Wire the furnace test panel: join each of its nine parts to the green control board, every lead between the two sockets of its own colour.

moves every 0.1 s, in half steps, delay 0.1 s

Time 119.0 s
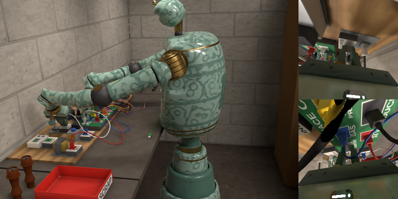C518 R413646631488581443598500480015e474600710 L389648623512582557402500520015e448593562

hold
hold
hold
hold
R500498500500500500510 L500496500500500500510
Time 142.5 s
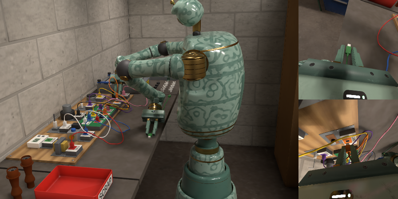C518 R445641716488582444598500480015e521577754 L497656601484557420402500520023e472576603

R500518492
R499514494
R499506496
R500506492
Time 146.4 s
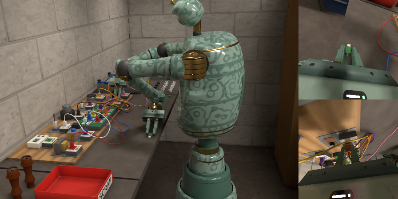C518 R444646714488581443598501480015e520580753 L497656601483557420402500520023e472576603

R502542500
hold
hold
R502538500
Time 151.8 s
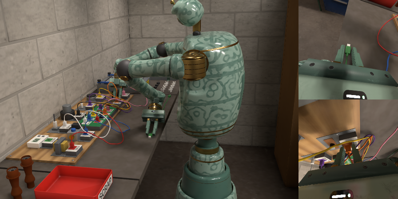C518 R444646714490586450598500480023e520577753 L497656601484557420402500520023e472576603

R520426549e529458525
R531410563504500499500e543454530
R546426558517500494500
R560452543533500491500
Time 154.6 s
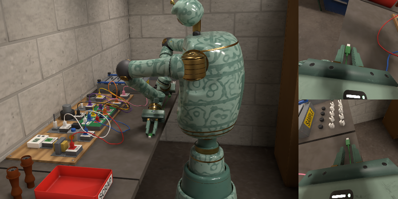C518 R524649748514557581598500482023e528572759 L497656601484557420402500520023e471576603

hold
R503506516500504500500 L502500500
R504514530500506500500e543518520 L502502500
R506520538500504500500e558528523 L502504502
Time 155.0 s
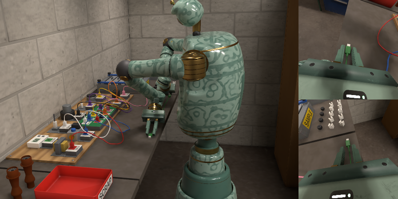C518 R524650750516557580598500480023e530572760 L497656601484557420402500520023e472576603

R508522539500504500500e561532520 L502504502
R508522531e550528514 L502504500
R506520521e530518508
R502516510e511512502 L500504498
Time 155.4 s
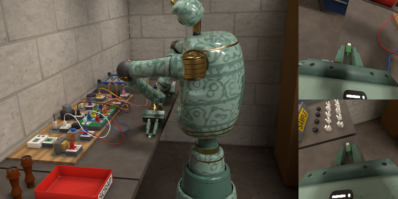C518 R526655758518557580597500478023e543579764 L497657601483557419402500520023e472577604

R500510502e502508500
R500506498
hold
hold
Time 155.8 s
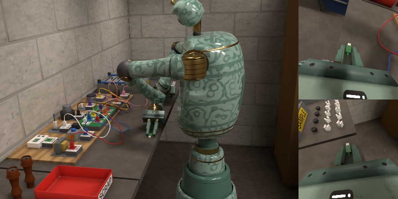C518 R526656758518557580598500478023e543580764 L497657601483557419402500520023e472577604

hold
hold
R502504500498500498477 L500506498502500500477
hold
hold
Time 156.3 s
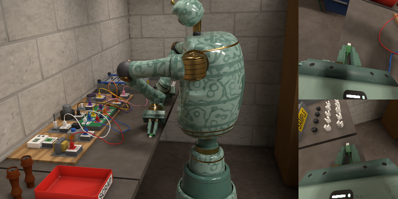C518 R526656758518557580598500478015e543580764 L498657601484557419402501520015e472577604

hold
R491496498 L494496501
R473478499 L497480505
R449448498498500500500 L502454508
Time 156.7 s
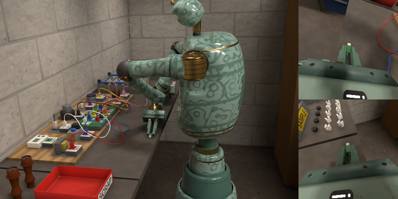C518 R523654758518557580598499478015e542579764 L497655602484557420402500520015e472575604

R430420496 L504428511502500500500
R421408491490500502500 L501412514508500498500e495422485
R419404484477500507500 L495408513520500496500
R428408467465500509500 L483410507531500494500
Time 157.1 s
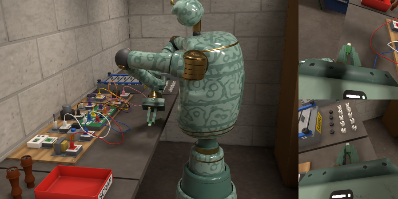C518 R508638757517562576598499478015e540571764 L497640605484562423402500520015e471563603

R443416448457500511500 L465416499541500490500
R455434429453500511500 L439428492545500489500e480464339
R463454416453500511500 L414444487547500491500
R467472398451500512500 L403462475549500490500
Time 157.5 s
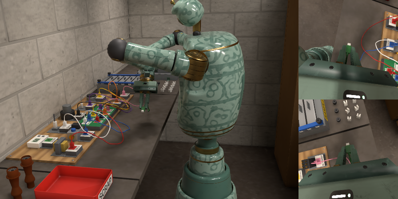C518 R496620742511587548598500479015e543561765 L484621604490587451402501520015e467549566

R469490386451500512500 L409478461547500491500
R471498375449500512500 L407490451547500493500
R470502373449500510500 L398498449545500493500
R457504378451500510500 L388500449545500493500
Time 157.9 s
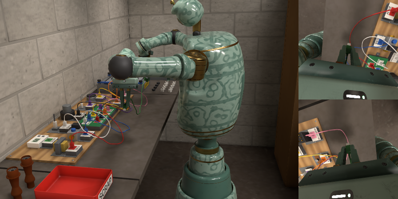C518 R490619715503599513598499479015e537561763 L463619595498599485402501520015e476563532

R432504385451500512500 L384500452545500493500
R415504391451500512500 L386502451545500493500
R409506392451502512500 L386502449545500493500
R412506395451502512500 L391502453545500493500
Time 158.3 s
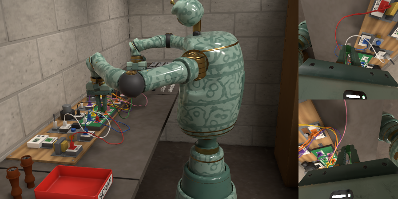C518 R473619690496597477598499480015e525567757 L439619585505598520402501521015e484573521

R418504404452502514500 L398502457547500491500
R429510418456502513500 L409508463545498491500
R440522433465500509500 L422518469540498494500
R460522453479500506500 L447520478528498496500
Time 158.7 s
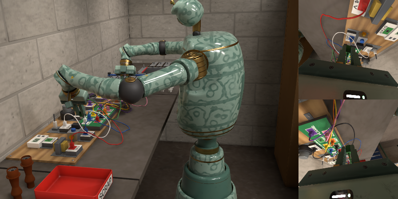C518 R457620672490584447598499480015e516578750 L418620577511585552402500520015e480579525

R483514477 L478512490
R499506494498502500500 L498504498502500500500
hold
L502500500
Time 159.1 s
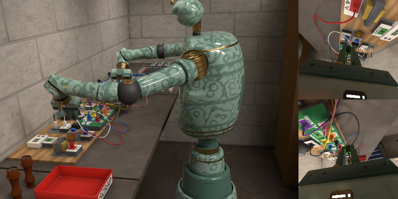C518 R455622669488582444598500480015e515581748 L415622576511582556402500520015e479580528

hold
hold
R502502500 L500500498
hold
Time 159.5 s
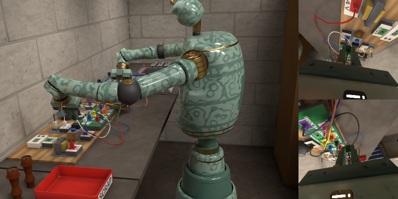C518 R455622669489582444598500480015e515581748 L415622575512582556402500520015e479580528

L500500498
hold
R502500502
hold
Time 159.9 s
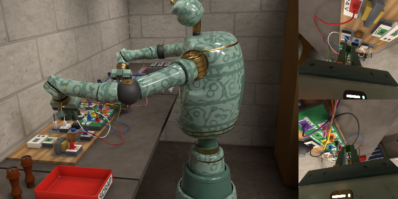C518 R455622669489582444598500480015e515581748 L415622575512582556402500520015e479580528

B501500500
B505500500
B509500500
B512500500
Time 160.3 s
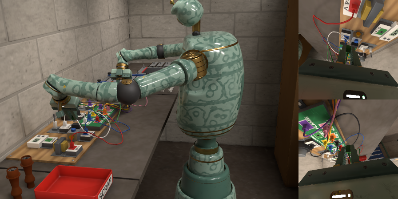C518 R453622669488582444598500480015e513581749 L413622576511582556402500520015e477580528

B515500500
B518500500
B520500499
B522500499
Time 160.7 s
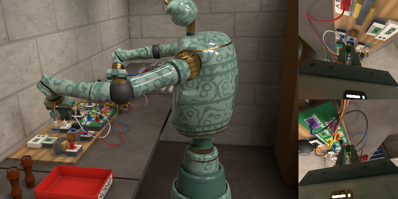C518 R445622671489582444598500479015e506581750 L406622577512582556402500520015e469580530

B523500500
B524500500
B524500500
B523500500
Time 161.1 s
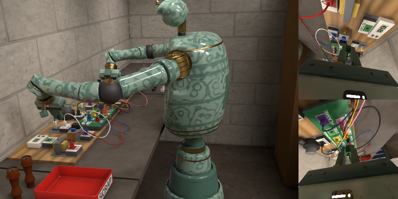C518 R435622673489582444598500479015e496581753 L395622579512582556402500520015e459580532

B521500499
B520500499
B517500500
B514500500
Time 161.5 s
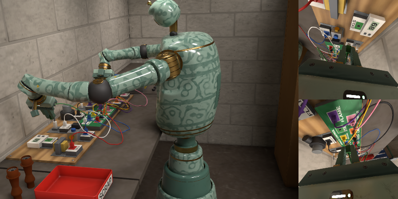C518 R426623675489582444598500479015e487581754 L386622581512582556402500520015e450580534

B511500500
B508500500
hold
hold
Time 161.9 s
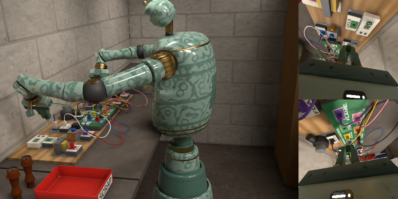C518 R423623676489582444598499479015e484581755 L383622582512582556402500520015e447580535

hold
hold
hold
R500506498 L498506500
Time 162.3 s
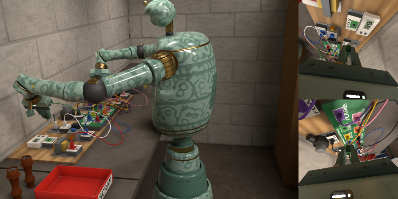C518 R423622675488582444598500479015e484581755 L383622582512582556402500520015e447580534

R494536491 L491538496
R489566486 L484572493
R491572487500498502500 L487580497
R497564495 L493568497
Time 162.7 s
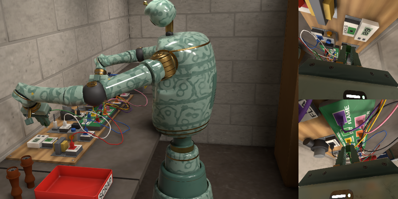C518 R421634673489582444598500480015e483587752 L380635581512582556402501521015e445585539

R502542500 L500544498
R502522500 L502524502
R500508500 L502510500
hold
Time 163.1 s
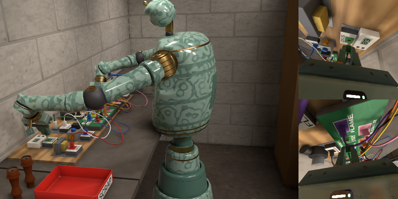C518 R421641673488582444598500480015e483591751 L380642581512582556402500520015e445589541

R502500502
hold
hold
L500500500
hold
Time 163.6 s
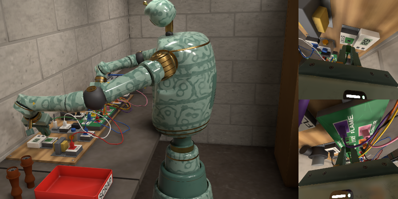C518 R421641673488582444598500480015e483591751 L380642581512582556402500520015e445589541

hold
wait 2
R500498500 L502498502
R500496500 L502496502
hold
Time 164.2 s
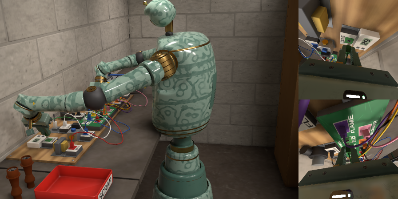C518 R421641673488582444598500480015e483591751 L380642581512582556402500520015e445589540

hold
hold
R502510498 L500510502
R502520498 L502520502500498500500
R500516498 L502516502
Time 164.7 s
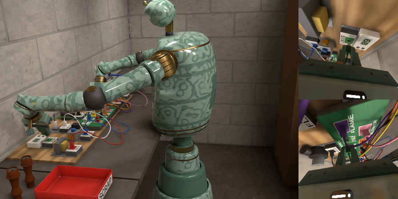C518 R421641673489582444598500480015e483591751 L380642581512582556402500520015e445589541

R500508498498500500500 L502508502
R501506494 L502506508
R500506490 L502508512
R499506494 L501506506
